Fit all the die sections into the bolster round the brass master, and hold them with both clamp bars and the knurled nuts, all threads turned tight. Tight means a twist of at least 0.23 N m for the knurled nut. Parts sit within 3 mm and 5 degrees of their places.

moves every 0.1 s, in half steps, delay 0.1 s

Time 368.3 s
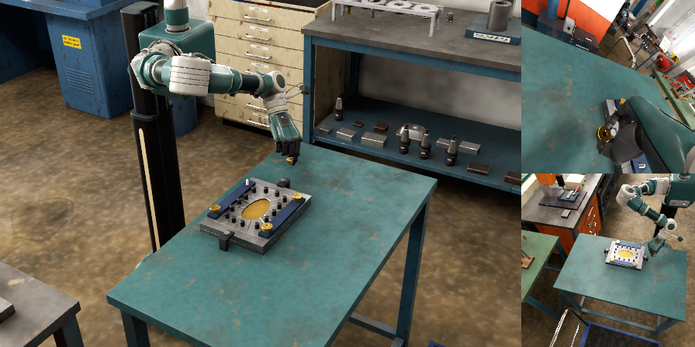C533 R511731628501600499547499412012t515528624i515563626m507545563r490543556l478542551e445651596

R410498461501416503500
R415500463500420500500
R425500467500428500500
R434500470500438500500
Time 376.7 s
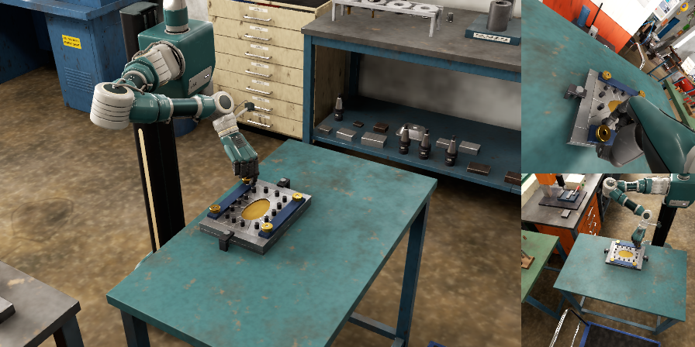C533 R481738615499600500572500431020t515523624i515571625m506544574r490540566l479539559e401665586

R502500501501412498500
R500500500503418497500
R500498500503444497500
hold
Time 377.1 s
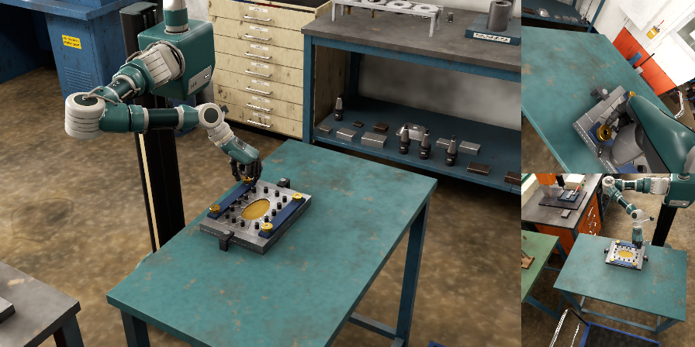C533 R481738615499600499599500485020t515523624i515571625m506544574r490540566l479539559e382673589

R501498503501496498500
hold
R499500502t500501500
Rt500505500i500497500
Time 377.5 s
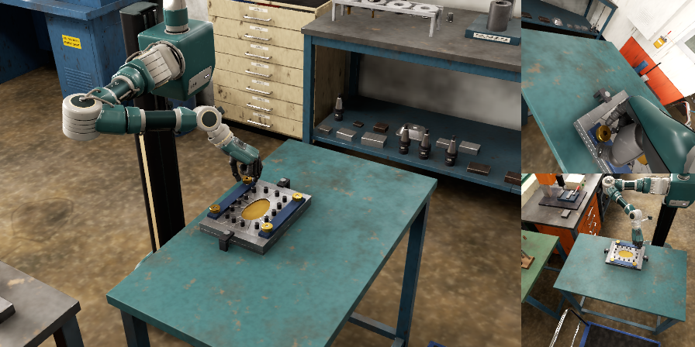C533 R482738615501600499599499490020t515523624i515571625m506544574r490540566l479539559e380674590

R501502503500502500500
R501500503500510500500t500504500i500497500e501506498
R499500502500524500500t500499500i500497500e503506497
R497500503500550500500i500497500
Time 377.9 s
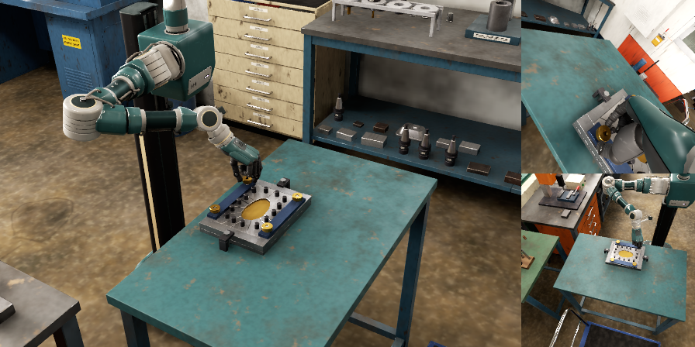C533 R482738614500600499599499485015t515526624i516569625m506544574r490540566l479539559e380674590

R499500504500574500500i500497500
R501498504500592500500i500496500e576496476
R501498504500606500500t500502500i500499500
R499502504500618500500t500507499i500495499m500500499r500500499l500501499e640492482
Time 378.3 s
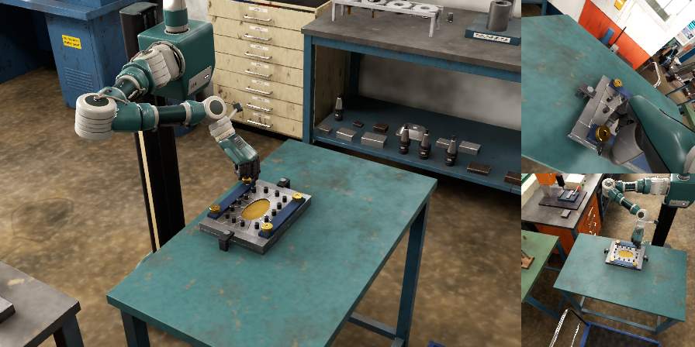C533 R482738615501600501571500430014t515526624i516566625m506544574r490540566l479539559e395673586

R501500504497622501500t501513497i501489497m500500497r500500497l501501498
R499498504499622504500t502517495i502485495l501500497
R500498506499624502500m500500497r500500497l501500497e629470514
R501498504499624502500t504518495i502486495m500500497r500500497e614436526
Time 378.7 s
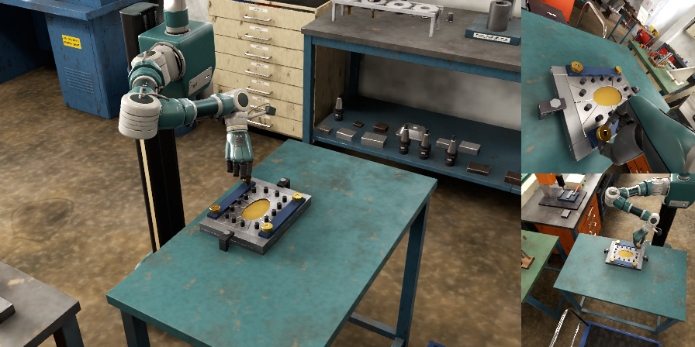C533 R481739615502600501493501400010t513529624i516564625m506544571r490540563l479539556e423670586

R501496504499624502500m500500497r500500497l500500498e591430531
R501496504499624502500m500500497r500500497l500500498e561460524
R501496503499624502500m500500497l500501498
R501496503501626503500m500500497r500501497l500501498e514510503
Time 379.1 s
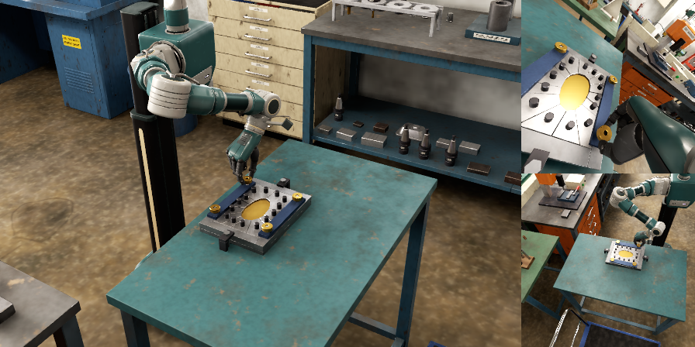C533 R481739615502600499426501433010t513529624i516564625m506544567r490540559l479539554e436661590

R501496503502626501500
R501496503502624501500t505517496m500501497l500501498
R501498503502624501500
R501498503502624501500t505516495r500501499l500501499e448512484
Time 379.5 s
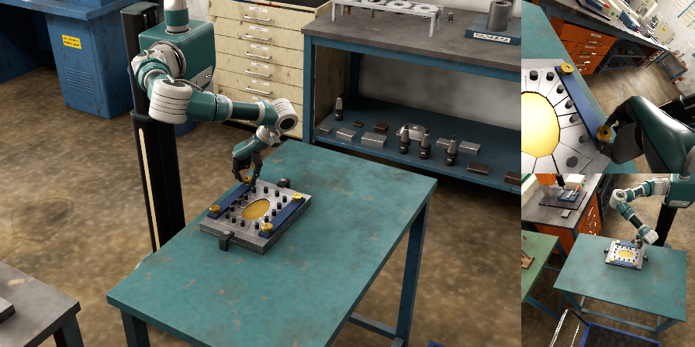C533 R482739615501600498401501514010t513529624i516564625m506544564r490541557l478541552e436664590

R499496502501626498500
R500496500501626498500
R500496500503626499500t505517495i502486496r499502499
R499496502503624499500
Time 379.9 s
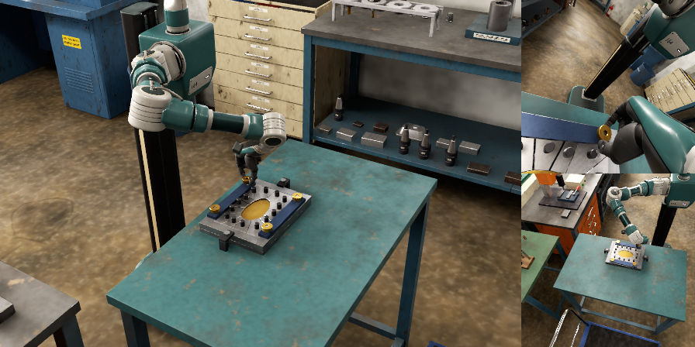C533 R482739615500600498447502585011t514529624i516564625m506545563r490542556l478542551e424667586

R497496501501624498500
R497496501501624498500
R497498501501622498500
R497498501503618499500
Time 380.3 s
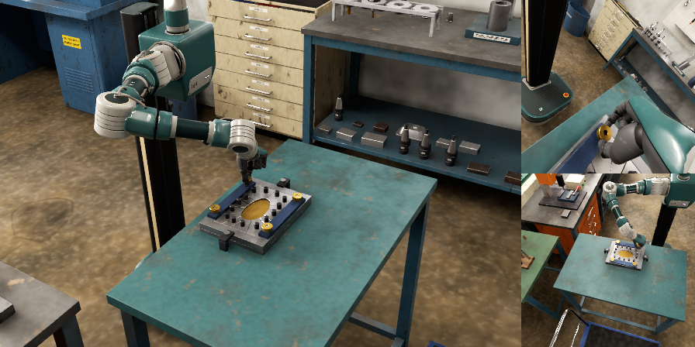C533 R482739615500600498531502595010t514529624i516565625m506545563r490543556l478542551e402670585

R499496504503606499500
R499498504501592498500
R499496504501580498500
R501496504501550498500
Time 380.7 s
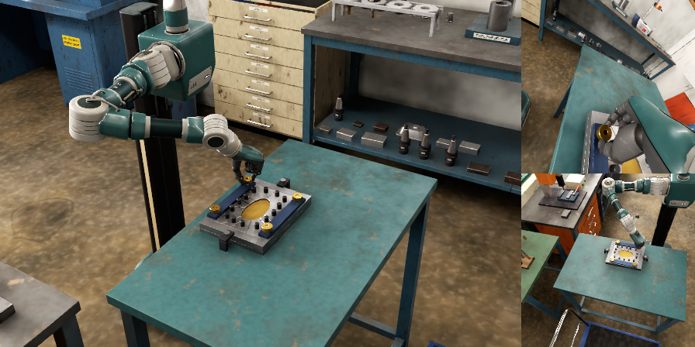C533 R482739614500600500585500552010t514530624i516565625m506545563r490543556l478542551e384674589

R500496506501520498500
R500496506499504497500
hold
hold
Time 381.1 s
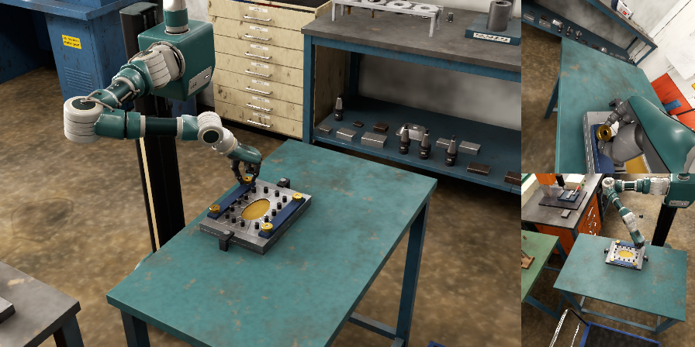C533 R482739615501600500592499538010t514529624i516565625m506545563r490543556l478542551e381675590

R501496504500488500500t505512497i501488497
R501496504500472500500t501504499i500496499
R499496504500446500500t500499500i500501500
R499494504500424500500t499499500
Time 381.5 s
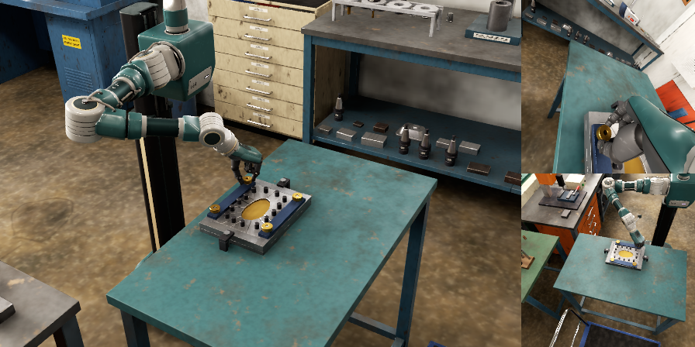C533 R482739615500600500587500550012t515528624i515566625m506545563r490543556l478542551e382675589

R501496504500406500500t499498500i501501500
R501498503500392500500i501501500
R501500503500382500500t500497500i501502500
R501498504500378500500t500497500i500502500m500500501r500499501l500500501
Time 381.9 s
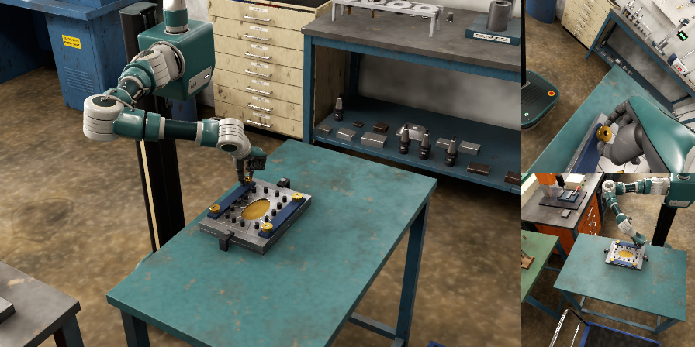C533 R482738615500600499535501594015t514526624i516568625m506545563r490543556l478542551e394673586

R499498504500376500500i499501500m500499505r500498504l500499504
R499498504500376500500i499501500m500498507r500499503l500499503
R499500504500376500500t501499500i499501500m500499507r500499506l501498505e605488510
R497500501497376501500m500500506l500500503
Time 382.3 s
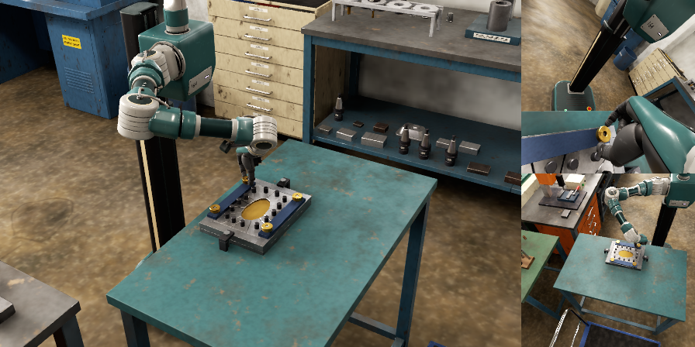C533 R482738615501600500442500581018t514524624i516570625m506543570r490541560l478540555e421671586

R497500501496376501500m500501503r500500504l500500503e577480517
R497500501498376499500m500500502r500500502l501500502
R497498501498376499500m500500502r500500502l501500501e553466519
R497498501496376499500l501500501
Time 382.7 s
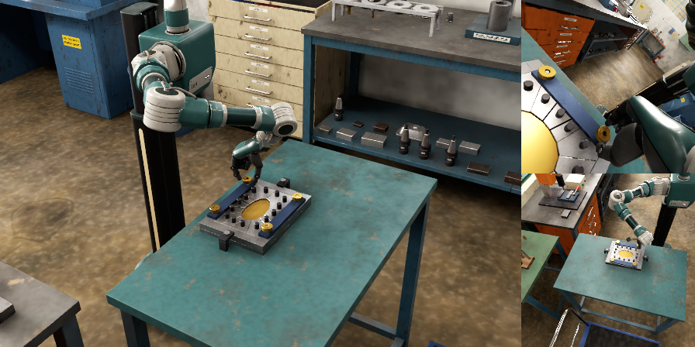C533 R482738615501600500402501518019t515523624i515571625m506543573r490541564l478540558e432669588

R500498500496376499500e523468513
R498500499497378501500r500499501l500499501
R500498500498378499500
R499500502498378499500e465484490
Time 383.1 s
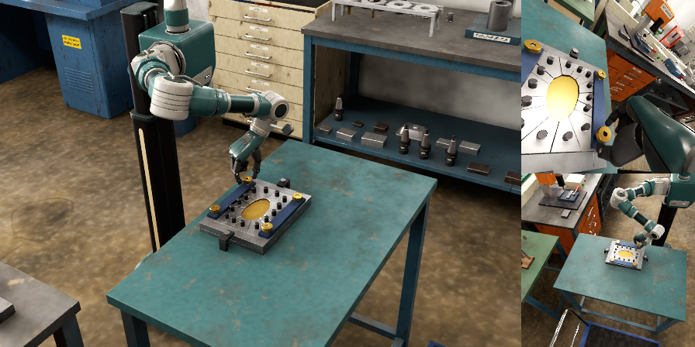C533 R481738614500600500423500436019t515523624i515571625m506543574r490541566l478539559e437662590

R499498502498376499500
R499498502500376500500
R499500502500378500500
R497500501501382498500e365534479
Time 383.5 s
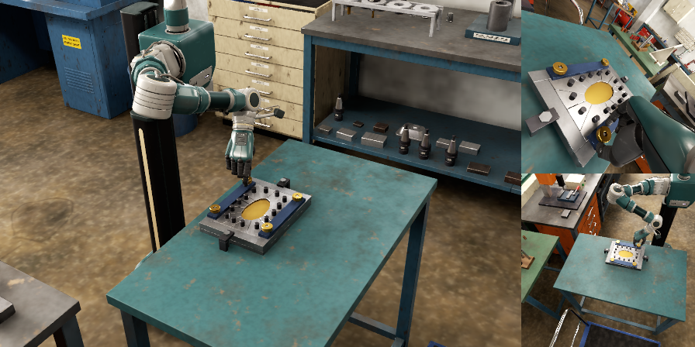C533 R482738614500600500500500400019t515523624i515571625m506543574r490540566l478539559e427660588

R497500501501384498500
R497498501499388497500
R501498503499392497500
R501500503501402498500
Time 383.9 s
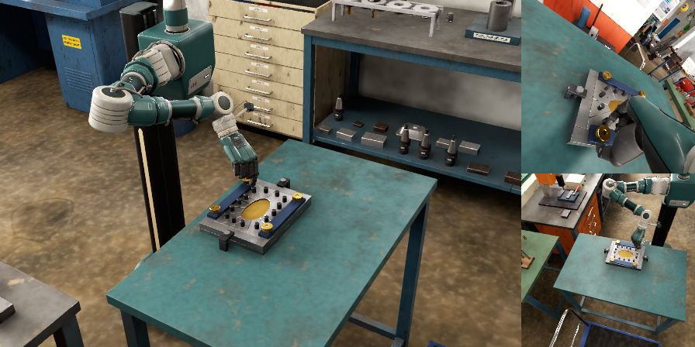C533 R481738615500600500579500438019t515523624i515571625m506543574r490540566l478539559e393669587

R502502501501410498500
R502502501501420498500
R502500501501448496500
hold
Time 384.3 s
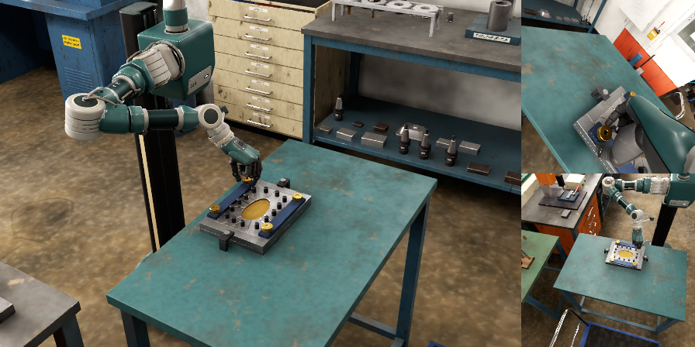C533 R482738615500600499599500486019t515523624i515571625m506543574r490540566l478539559e382674589

R499498502503496499500
hold
hold
R499500502500502500500t500502500i500498500
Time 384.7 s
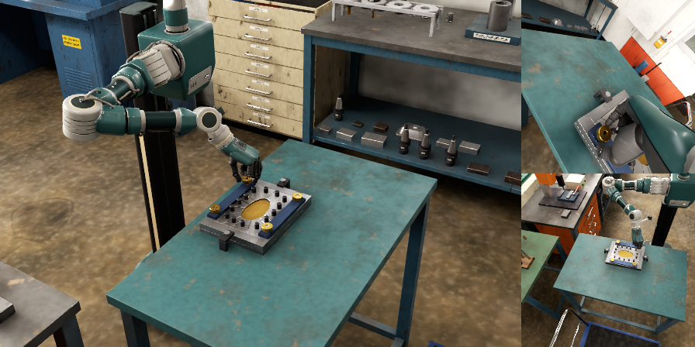C533 R482738615501600500599499490019t515523624i515571625m506543574r490540566l478539559e380675590

R499500502500504500500t500505500i500495500
R499500502500512500500
R499498504500528500500t500504500i500495500
R499498504499554502500t500499500i500495500
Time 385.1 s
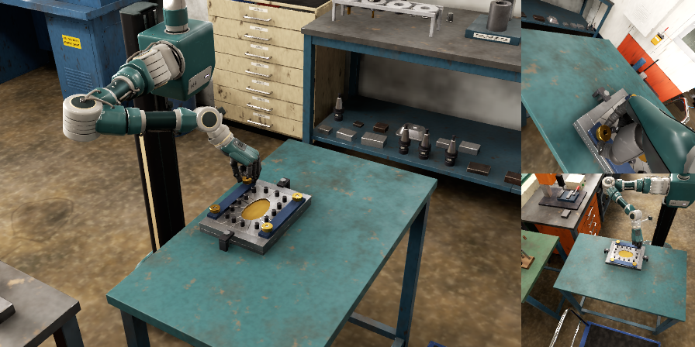C533 R482738614501600500599499484013t515527624i515567626m506543574r490540566l478539559e380675590

R499500504499578502500t500502499i500497499
R499500504500596500500t501508498i501491497m500500498r500500499l501500499e584498479
R499500504498608499500t501515496i502485495m500500497r500500497l501500497
R499500504500616500500t502517496i503483495m500500497
